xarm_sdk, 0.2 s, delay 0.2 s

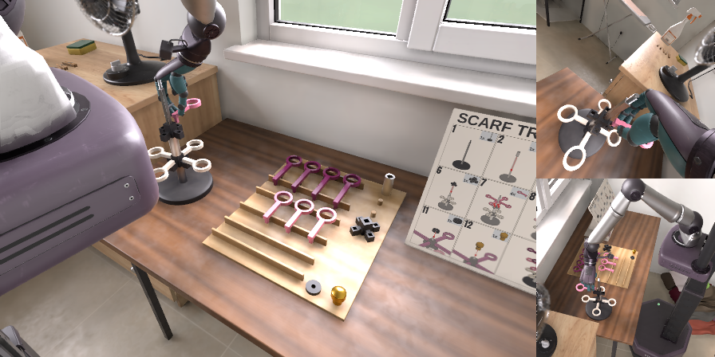R 408 361 215, -3 -2 -100, -32 95 -1, 7, tips 15 34 124, 23 56 125, 7 58 125, -10 43 56, -22 42 51. Base. Camera 51 -325 563, 55 57 -61, 70 -71 -3
arm.set_servo_cartesian([408.4, 360.9, 215.1, -179.3, -2.1, -161.6])
arm.set_gripper_position(65)
arm.move_thumb(14.9, 34.4, 124.2)
arm.move_index(23.4, 56.0, 125.4)
arm.move_middle(6.7, 57.5, 125.0)
arm.move_ring(-10.0, 42.8, 56.0)
arm.move_little(-21.8, 41.7, 50.7)
base.move(0.0, 0.0, 0.0)

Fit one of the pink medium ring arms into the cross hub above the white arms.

arm.set_servo_cartesian([407.9, 360.7, 213.5, -179.5, -1.9, -162.4])
arm.set_gripper_position(0)
arm.move_thumb(16.9, 48.5, 119.7)
arm.move_index(22.3, 48.2, 122.6)
arm.move_middle(5.6, 51.2, 121.8)
arm.move_ring(-10.1, 43.0, 55.9)
arm.move_little(-21.3, 41.3, 50.9)
base.move(0.0, 0.1, 0.0)
